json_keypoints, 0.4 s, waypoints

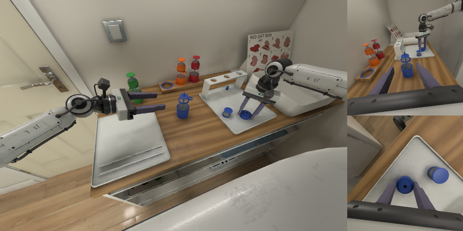R 401 -536 880, 0 0 -100, 81 58 0, 53. L 513 -92 1017, 14 -94 -32, -99 -15 0, 72. Base. Head -20 49. Camera 143 -27 1344, 62 -23 -75, -34 -94 0
{"right": {"points": [401.1, -535.4, 999.5, 371.3, -556.7, 879.6, 430.4, -514.6, 879.4]}, "left": {"points": [496.8, 20.3, 1054.8, 467.6, -99.0, 1016.8, 559.0, -85.5, 1016.6]}, "base": [0.0, 0.0, 0.000], "head": [-0.351, 0.849]}

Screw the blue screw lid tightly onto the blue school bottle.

{"right": {"points": [407.4, -521.0, 1035.8, 382.3, -542.7, 915.9, 432.2, -499.9, 915.7]}, "left": {"points": [496.8, 20.2, 1054.7, 467.7, -99.2, 1016.7, 559.1, -85.7, 1016.5]}, "base": [0.0, 0.1, 0.000]}
